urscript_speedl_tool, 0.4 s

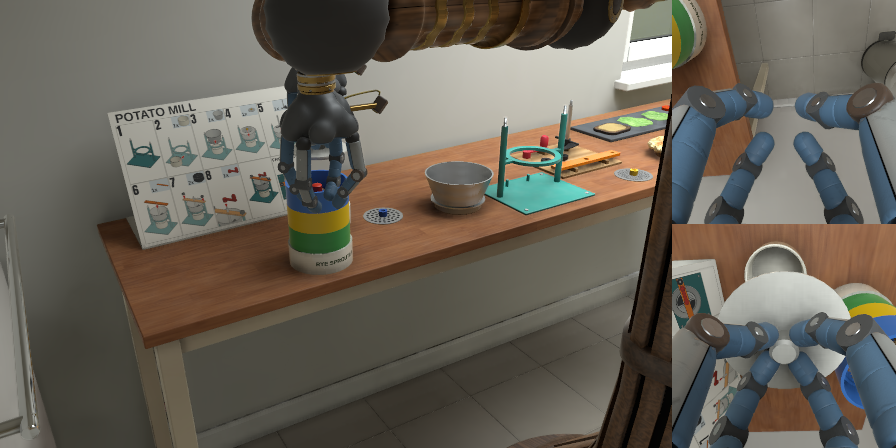R -56 421 1350, 0 100 0, -34 0 -94, 20, tips 0 -20 178, 21 -1 178, 0 19 178, -19 0 178. L -40 408 986, 0 100 0, 92 0 -40, 35, tips 0 27 179, 27 0 179, -1 -27 179, -27 0 179. Base. Camera 642, -2 42 91, 100 4 0

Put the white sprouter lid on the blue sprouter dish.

speedl(in_tool([0.056, 0.220, -0.086, 0.00, 0.00, 0.00]), a=5) # right
rq_move(248) # right
set_thumb([0.000, 0.000, 0.000]) # right
set_index([0.000, 0.000, 0.000]) # right
set_middle([0.000, 0.000, 0.000]) # right
set_ring([0.000, 0.000, 0.000]) # right
speedl(in_tool([0.000, 0.000, 0.000, 0.00, 0.00, 0.00]), a=5) # left
rq_move(209) # left
set_thumb([0.000, 0.000, 0.000]) # left
set_index([0.000, 0.000, 0.000]) # left
set_middle([0.000, 0.000, 0.000]) # left
set_ring([0.000, 0.000, 0.000]) # left
set_base([0.000, 0.000, 0.000])
